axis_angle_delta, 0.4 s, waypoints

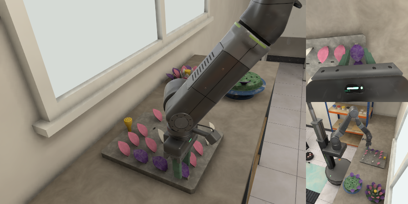R 501 133 55, 0 0 -100, 4 100 0, 43. Base. Camera 302 566 547, 46 -73 -50, -87 -49 -8

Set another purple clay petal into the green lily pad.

position: -0.2 -2.1 9.1; rotation: 0.01 -0.04 -1.00 3.5; gripper: 3.7
base: 0.0 0.0 0.0
